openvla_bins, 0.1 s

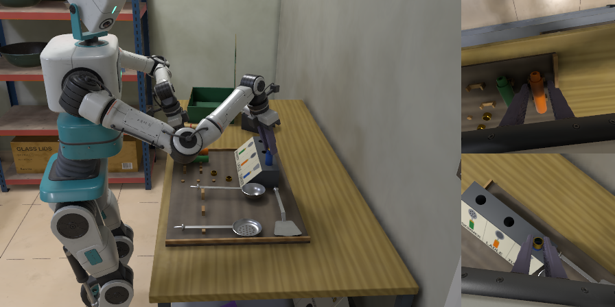R 137 -16 1506, 27 76 60, 56 38 -74, 21. L -158 -12 1710, 32 84 44, -7 -45 89, 39. Base. Camera 794, 2 -89 -45

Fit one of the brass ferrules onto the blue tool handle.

128 128 128 127 128 128 71 128 128 128 128 128 128 1 128 128 128
